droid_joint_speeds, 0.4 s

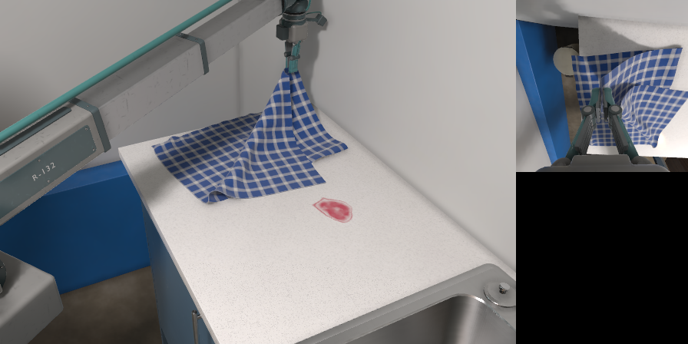R joints 9 98 275 275 0 -98 20, 1037 -154 1082, 0 0 -100, -48 -88 0, 2. Torso joints 681. Base. Camera -268 -745 1726, 72 38 -58, 47 -88 1

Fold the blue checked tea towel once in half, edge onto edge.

[-0.06, -0.13, 0.010, 0.010, 0.00, 0.13, 0.06, 1.00, 0.000, 0.000, 0.000, 0.000]
